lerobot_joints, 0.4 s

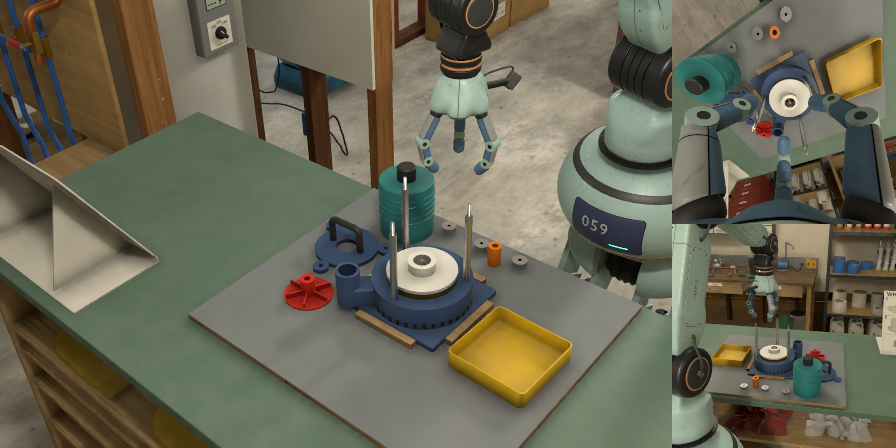R joints 16 8 103 2 63 -49, 422 -116 1132, 0 0 -100, 84 54 0, 64, tips 0 -40 147, 34 20 147, -35 20 147. Torso joints 302. Camera 1331 508 1802, -58 -57 -58, -67 74 -6
{"j1.pos": 15.7, "j2.pos": 8.2, "j3.pos": 102.8, "j4.pos": 1.7, "j5.pos": 63.3, "j6.pos": -48.8, "grip.pos": 45, "thumb_x.pos": 0.0, "thumb_y.pos": -40.1, "thumb_z.pos": 146.9, "index_x.pos": 34.4, "index_y.pos": 19.8, "index_z.pos": 146.9, "middle_x.pos": -34.8, "middle_y.pos": 20.0, "middle_z.pos": 146.6, "t1.pos": 302.2}

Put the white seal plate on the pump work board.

{"j1.pos": 15.4, "j2.pos": 19.1, "j3.pos": 91.6, "j4.pos": 1.7, "j5.pos": 63.3, "j6.pos": -48.6, "grip.pos": 45, "thumb_x.pos": 0.0, "thumb_y.pos": -40.2, "thumb_z.pos": 146.9, "index_x.pos": 34.7, "index_y.pos": 19.8, "index_z.pos": 146.8, "middle_x.pos": -34.9, "middle_y.pos": 20.1, "middle_z.pos": 146.5, "t1.pos": 302.2}
